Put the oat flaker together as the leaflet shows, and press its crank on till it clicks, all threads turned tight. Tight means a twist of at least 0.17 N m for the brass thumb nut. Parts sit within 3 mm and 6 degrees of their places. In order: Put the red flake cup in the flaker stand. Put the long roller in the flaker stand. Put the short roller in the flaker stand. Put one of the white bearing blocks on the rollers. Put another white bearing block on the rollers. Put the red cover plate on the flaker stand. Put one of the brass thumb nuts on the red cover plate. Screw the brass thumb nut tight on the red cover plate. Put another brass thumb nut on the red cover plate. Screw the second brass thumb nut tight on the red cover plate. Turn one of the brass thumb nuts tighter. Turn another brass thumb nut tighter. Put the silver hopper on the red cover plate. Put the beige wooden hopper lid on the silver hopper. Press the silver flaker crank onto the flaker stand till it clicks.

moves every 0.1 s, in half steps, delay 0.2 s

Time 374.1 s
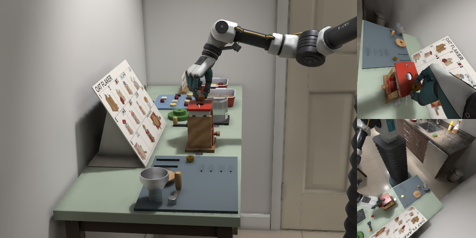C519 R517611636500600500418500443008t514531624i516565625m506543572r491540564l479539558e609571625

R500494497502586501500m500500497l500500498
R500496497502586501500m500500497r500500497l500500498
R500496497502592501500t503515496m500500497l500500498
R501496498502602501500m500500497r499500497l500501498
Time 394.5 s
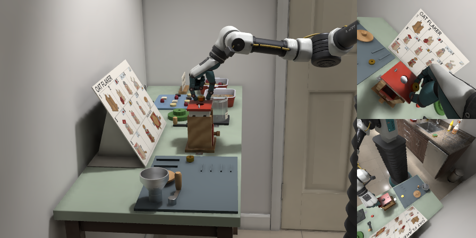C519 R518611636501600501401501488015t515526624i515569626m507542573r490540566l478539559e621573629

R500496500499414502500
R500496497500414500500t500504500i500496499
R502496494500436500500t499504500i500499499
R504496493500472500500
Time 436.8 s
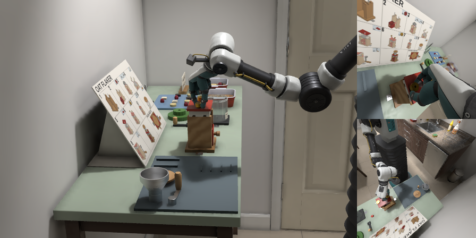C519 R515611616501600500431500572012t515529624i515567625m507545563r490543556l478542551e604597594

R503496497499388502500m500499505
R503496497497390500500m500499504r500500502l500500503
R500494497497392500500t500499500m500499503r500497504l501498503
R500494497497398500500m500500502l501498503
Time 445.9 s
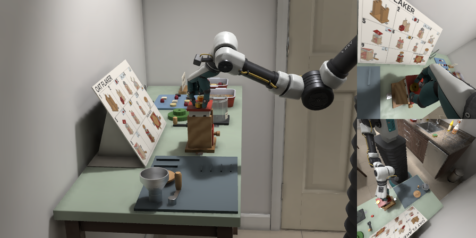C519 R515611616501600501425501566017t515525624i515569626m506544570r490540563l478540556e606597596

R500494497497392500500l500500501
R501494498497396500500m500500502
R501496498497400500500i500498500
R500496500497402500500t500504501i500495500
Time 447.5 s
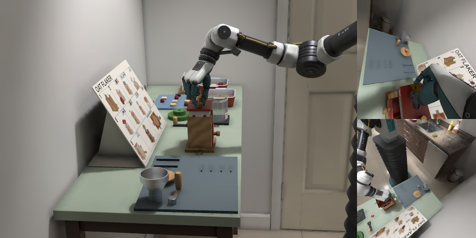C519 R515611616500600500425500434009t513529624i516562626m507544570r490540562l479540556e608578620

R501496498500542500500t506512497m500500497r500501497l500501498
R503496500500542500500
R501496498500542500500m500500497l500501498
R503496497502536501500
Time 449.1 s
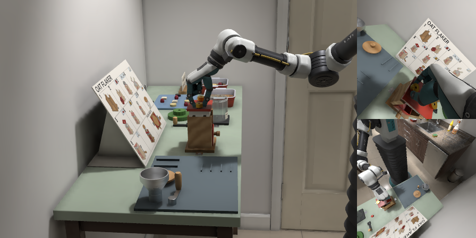C519 R515611616500600500400500502008t513531624i515563625m507545563r490543556l478542551e616587616

hold
Rt511524491r500501499
R503494500503502500500
hold
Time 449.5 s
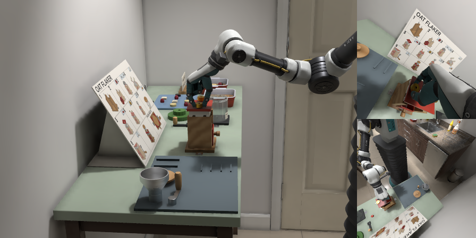C519 R514611616500600499402500522008t512531624i515563625m507545563r490543556l478542551e614590612

hold
hold
R504496498500512500500
R504496498500524500500
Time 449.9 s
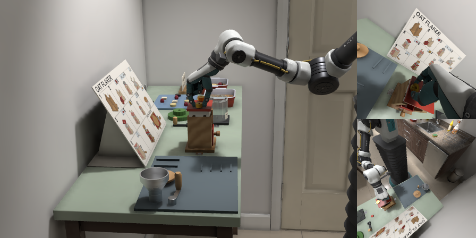C519 R514611616500600500402500522009t513531624i515563625m507545563r490544556l478542551e614591611

R504494498500532500500t512524491
R504494498500530500500
R504496501501520498500
R506496502501510498500t501518494
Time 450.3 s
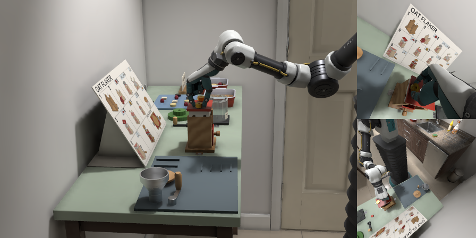C519 R514611616500600500406500534009t513531624i515563625m507545563r490544556l478542551e613593608

Rt492510496i504478491
Rt491508497i504478491
Ri504478491
Rt493499501i503481492m500500501r499499501
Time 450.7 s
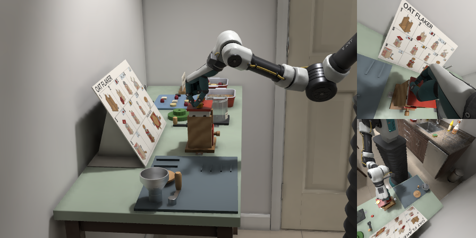C519 R513611615500600500409500542000t527550617i516559625m507545563r490544556l478542551e611594605

Rt491488505i501493497m500501503r500498504l501499503
Rt490476507i500506500m500499506r500498507l501497505
R513496503t489472508i499510501m499498509r500498508l500498504
Rt487468508i499511501
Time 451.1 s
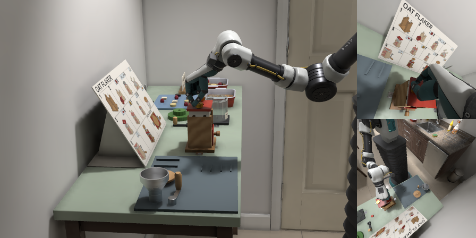C519 R513611615500600500409500542000t526552617i516560625m507545565r490542559l479541553e611594605

Rt484466507i499506501m500500505r500499503l500500502
Rt483468504
Rt495492500i500499500r500500501
Rt503506500l500500502
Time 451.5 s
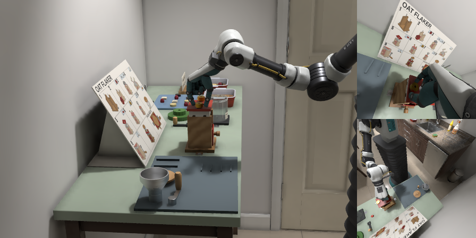C519 R516611617500600500410500543026t511516625i515570626m506544574r490540566l478539557e612594606

Rt505510500
Rt504508500
hold
R503496500500476500500
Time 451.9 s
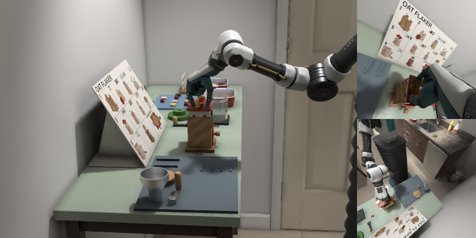C519 R515611616501600500409500542020t514522625i515569626m507544574r490540566l478539559e611594605

R503496500500434500500
R503496500500402500500
R504496498499392502500
R503496497499396502500t500506500i500494500
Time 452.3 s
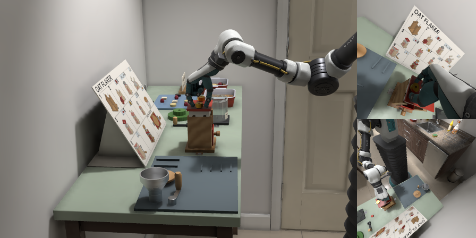C519 R515611616501600501400501507017t515524625i515569626m507544574r490540566l478539559e615588615

R500494497499400502500
R500494497499404502500t500506500i500499500
R501494496499432502500t500505499
Rt500504499i501494499
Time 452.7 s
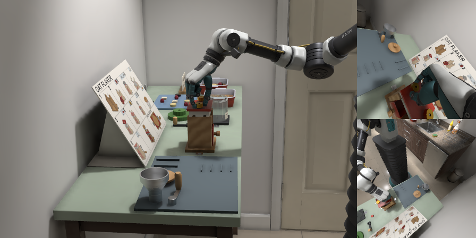C519 R515611616501600501414501450011t515529625i515567626m507544574r490540566l478539559e613580621

R503496497500492500500t500508498i501490498m500500498r500500498l501500499
R501496498500500500500t501512496i502487496m500500497r500500497l501500497
R501496498500512500500t501512496m500500497r500500497
R501496498500528500500i502488497m500500497r500500497l501500497
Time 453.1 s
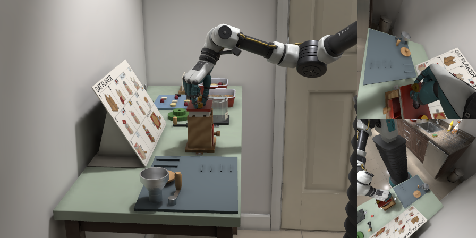C519 R515611616500600500427500432009t515530625i515564626m507544573r490540565l479539558e608578620

R501494498500540500500i501489497m500500497r500500497
R501494498500542500500t502513497m500500497r500500497l500501498
R501494498502542501500m500500497r500500497l500500498
R501496498502544501500
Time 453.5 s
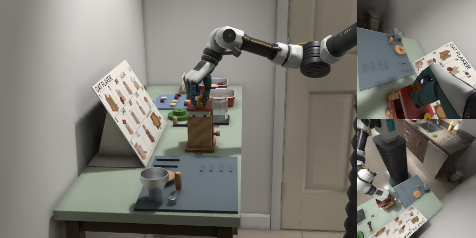C519 R515611616500600500415500447009t513530624i516563625m507544569r490540561l479539555e611579621

R502496501502544501500t505513497m500500497r500501497l500501498
R500496503500542500500
R500496503500530500500i501489497m500500497
Rm500501498r500501499l500501499
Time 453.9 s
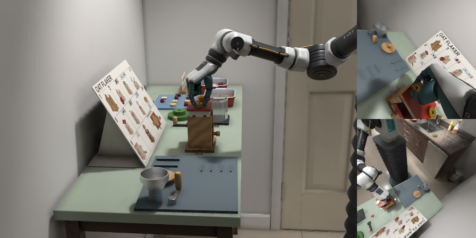C519 R515611615500600500404500473007t515532624i516563625m507544566r490540558l479540552e615581621

R500496506
hold
Rm500500499r499501499
Rt502507498i500494498
Rt500501500i500499500m500500501r500499500
Rt500498500i500502500m500500501r501499501
Rt500496500i500504500
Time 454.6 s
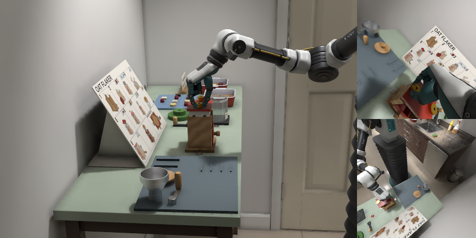C519 R515611615500600499402500482008t515531624i516563625m507545563r490542556l478542551e616583620

Rt500494500i500505500m500500501r500500502l500499501
Ri499504500m500499505r500498503l500500503
Rm500498507r499499505l500499503
Ri499500500m499499507l501497504
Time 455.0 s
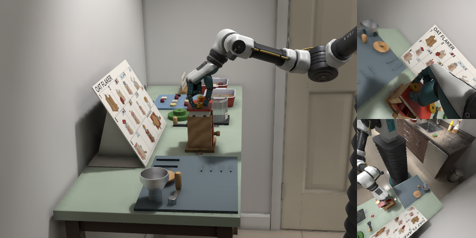C519 R515611617500600500402500483017t515525625i516569626m507544565r491540559l478541553e616583620

Rm499500505l501498504
Rm500500502r500500502l501499503
R501498498500486500500m500500502r500500502
R501498498501452498500r500500502l500500502
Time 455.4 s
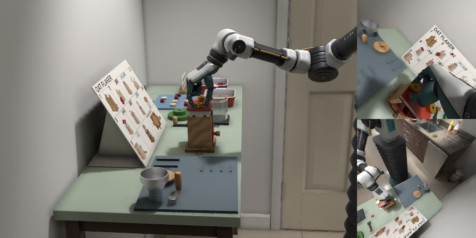C519 R515611616500600500402500482017t515524625i515570626m506543572r490540563l479539557e616583620

R502496501501422498500r500500502
R502496501500406500500
R501496498499404502500
R501496496499402502500t500506500i500494500
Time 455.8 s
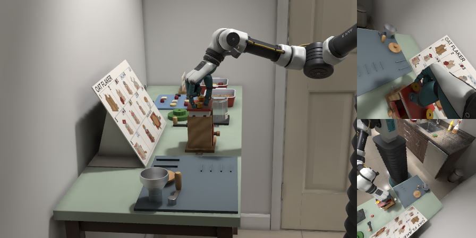C519 R515611617501600501418501443017t515524625i515570626m506543574r490540565l479539559e610579620

R501494496500402500500
R501496496500410500500t500506500i500493500
R504496495500442500500t500505500i500498499
Rt499504499i500494499
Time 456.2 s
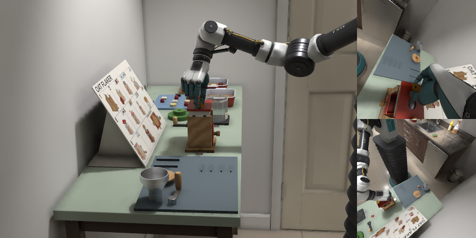C519 R515611617500600500462500407011t515529625i515567626m506543574r490540566l479539559e597575614

R506496500t500510497i501492498m500500499r500501499l500501499
R504496498502504501500t500514496i501488497m500500497r500500497l501500497
R503496497502518501500t501513496i502488496m500500497r500500497l501501497
R503496497502532501500m500500497r500500497
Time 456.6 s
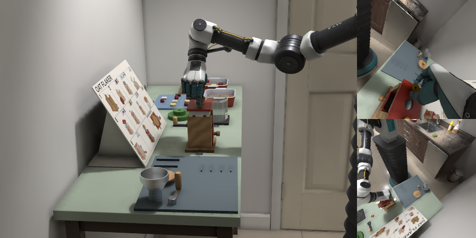C519 R515611616500600500479500402009t515529625i515564626m506543573r490540564l479539558e588571608

R503496497500540500500t501512496m500500497r500500497l501500498
R503496500500542500500i501490497m500500497l500500498
R501496498500542500500i501491498m500500497r500500497l500500498
R500496500502544501500t502512497i501490497m500500497l500500498
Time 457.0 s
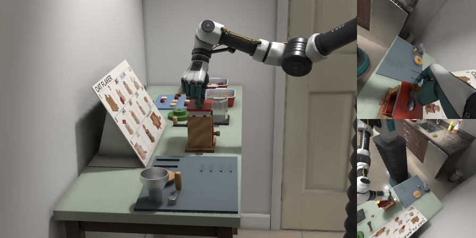C519 R515611616500600500456500410008t515530624i516563625m506543569r490540561l479540555e597575613

R500496500502544501500m500500497r500501497l500501498
R499496502502540501500t503512497m500500497l500501498
R499496502500526500500t504512497m500501498
hold
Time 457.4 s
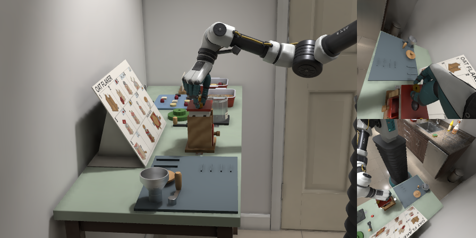C519 R515611616500600500435500424008t513530624i516563625m506543565r490540558l479540553e603577617

Rm500501499r500501499l500501499
hold
R503496500
R503496500502508501500t504519494i502483494r499502500
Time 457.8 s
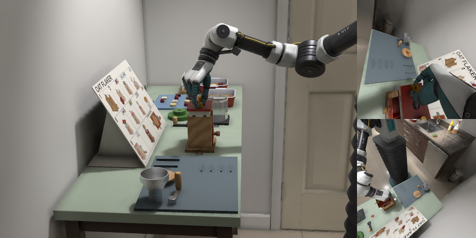C519 R515611616500600500430500429009t515530624i516563625m506545563r490541557l478541551e606578619

R503496500502520501500t505524491i503478491
R503496500500528500500i504477491
R502496501500530500500t506524491r500500499
R500496500500524500500i503477491
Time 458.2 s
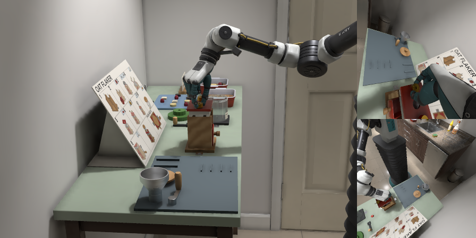C519 R515611616500600500423500437008t513531624i516563625m506545563r490543556l478542551e609578620

Rt506520493i499480492
R503496497t506518494i499482494
Rt508521493i502480493
Rt509523492i504478492
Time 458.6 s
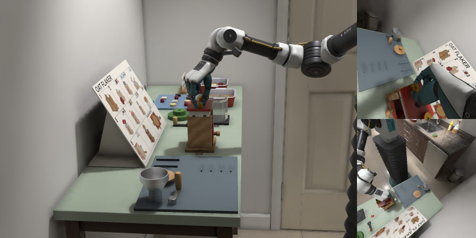C519 R515611616500600500417500445008t513531624i516563625m506545563r490543556l478542551e611579621

R502496501500504500500t509524491i503477491
R503496500500514500500
R503496500500524500500t509524491
R503496500503530500500
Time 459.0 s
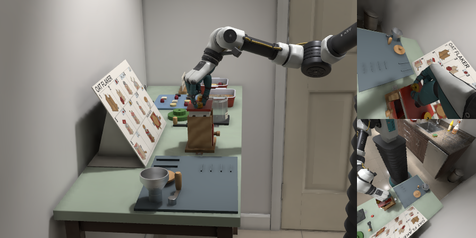C519 R515611616500600500415500447008t513531624i515563625m506545563r490543556l478542551e612579621

R503496500503530500500
R503496500500520500500
R502496501500510500500
Rt512524491
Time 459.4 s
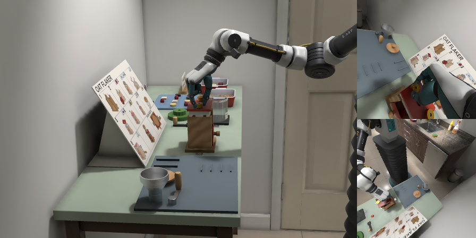C519 R515611616500600500408500462008t511531624i515563625m506545563r490543556l478542551e614580622

hold
hold
R503496500500510500500
R503496500500520500500t513525491i504478492
R503496500501530498500
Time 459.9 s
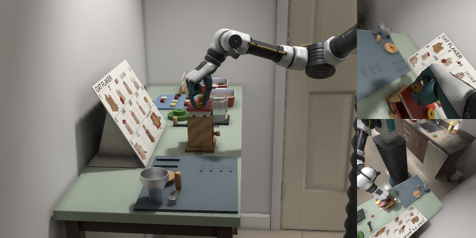C519 R515611616500600500407500465008t511531624i515563625m506545563r490543556l478542551e615580622

R503496503503532500500
R502496504503526500500t503521492i503477491
Rt493514494i503477490
Rt491510496i503478491
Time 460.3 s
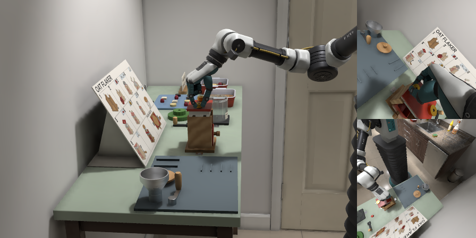C519 R515611615500600500402500480000t526542621i517561625m506545563r490543556l478542551e616582620

Ri503479491
hold
Rt493502500i503481492
Rt492495503i502489496m500500502r500499502l500499501
Rt491482506i499503500m500499508r500499504l501499503
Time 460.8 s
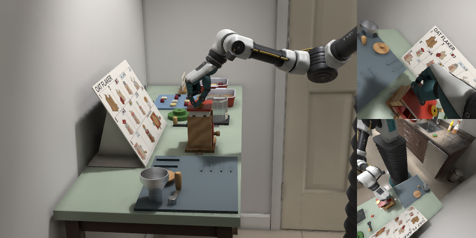C519 R514611615500600500401500483000t525551617i517557624m506545563r490543556l478542551e616583620

Rt489473507i496512501m500500508r500498508l501498507
Rt488470507i497513501m500500506l501499505
Rt486468506r500500504
Rt484467505i499503500m500500502r500500502l500500502
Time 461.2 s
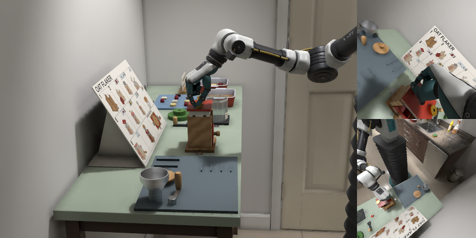C519 R514611615500600500401500484000t526549618i517561625m506544570r490541560l479540554e616583620

R503504503500500500500t487479501r500500502
Rt499501500i500499500m500500502l500500502
Rt504509500
R501496493500492500500t505510500
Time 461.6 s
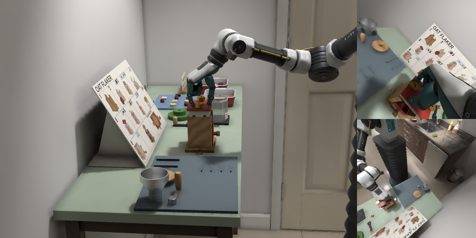C519 R515611617500600500401500484028t510514624i515570625m507544573r490541565l479540558e616583620

R503496497500460500500l500499500
R502496501500426500500
R502496504500408500500
R500498500500404500500
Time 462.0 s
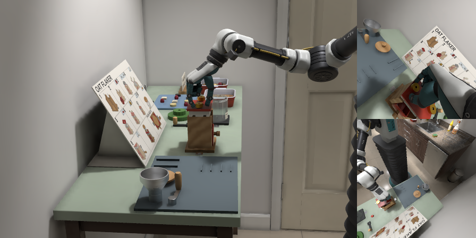C519 R515611616500600500403500475019t514523624i515570625m507544574r490541566l478539559e616582621

R500496497500404500500t500504500i500495500
R501496496500402500500
R501496496500406500500t500505500i500495500
R504496495500434500500t500505500i500500499
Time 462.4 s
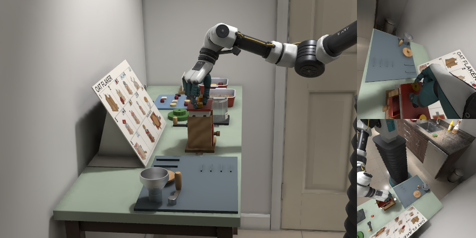C519 R515611617500600500443500418016t515526624i515568626m507544574r490541566l478539559e598576615

Rt500504500
Rt500502499i500496499
Rt501506498i501491499m500499498r500500498l501501499
R503496497500514500500t501506498i501491499m500500497r500500497l501501497
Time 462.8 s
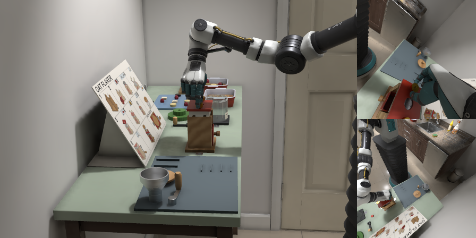C519 R515611617500600500478500403011t515529625i515567625m507544574r490541566l478539559e589572609

R503496497500530500500m500500497r500500497
R504496498502540501500t501507498m500500497r500500497l501500498
R504496498502542501500t502509498i501492498m500500497r500500497l500500498
R501496498500544500500t503509498i501491497m500500497l500500498
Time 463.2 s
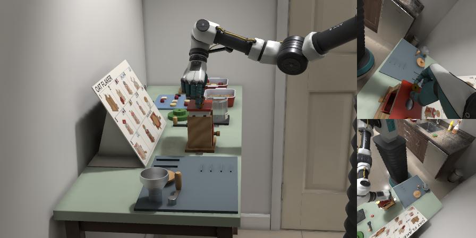C519 R515611616500600500466500406010t514529624i515564625m507544571r490541563l479540557e594574612

R500496500500544500500t502510498i501490497m500500497r500500497l500500498
R499496502500544500500i501489497m500500497l500501498
R500496503502540501500m500500497r500501497l500501498
R500496503500528503500m500500497l500501498
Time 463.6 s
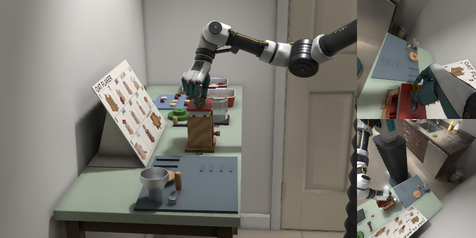C519 R515611616501600500443500418008t515531624i516563625m507544568r490540560l479540554e601577616

hold
Rm500501498r500501499l500501499
hold
hold
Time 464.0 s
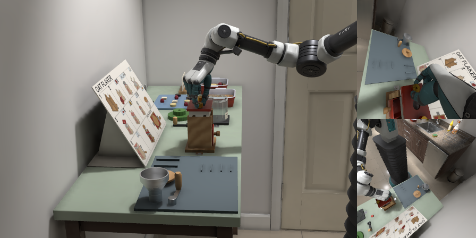C519 R515611616500600500429500430008t513531624i516564625m507544564r490541557l478541552e607578620

Rt502505499i501494499
Rt499501500i500499500
Rt499498500i500502500m500499501
Rt499496500i500503500
Rt499495500i500503500
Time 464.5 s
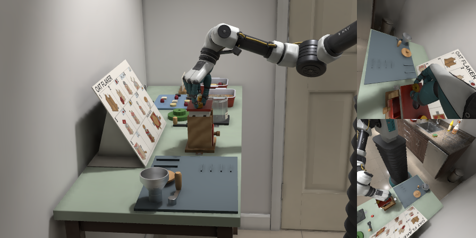C519 R515611616500600500429500430010t514530624i515565626m507545563r490542557l478542551e607578620

R501496498t500497500
Rt500498500r500499501l500499501
Rt501499500m500500505r500499504l500498503
Rm500500506l500499503
Rt501499500m499500506l501499503
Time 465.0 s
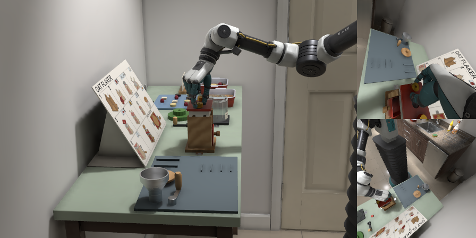C519 R515611617500600500429500430016t514526624i515569626m507544564r490542557l478541552e607578620

Rm499500502r500500502
Rm500500502r500500502l500500502
R501498498501484498500m500500502r500500502l500500502
R502498501501450498500r500500502
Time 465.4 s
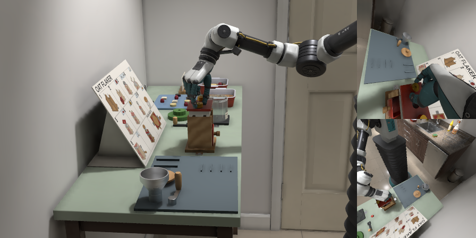C519 R515611617500600500429500430017t514524624i515569626m506544570r490541561l479540555e607578620

R500496500500422500500t500505500i500493499m500500503r500499504l501499503
R500496497500410500500i500498499
R501496496500420500500
R505494494500450500500t500504500
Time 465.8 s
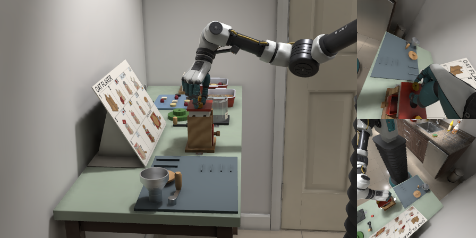C519 R515611617500600500458500409014t515527624i515568626m506543573r490540565l479539559e593574611

Ri500501500
Rt501500500i500499500
R504496498502504501500t501504498i500495499m500500499r500500498l500501499
R503496497500518500500t501509497i501491498m500500497r500500497l500500497
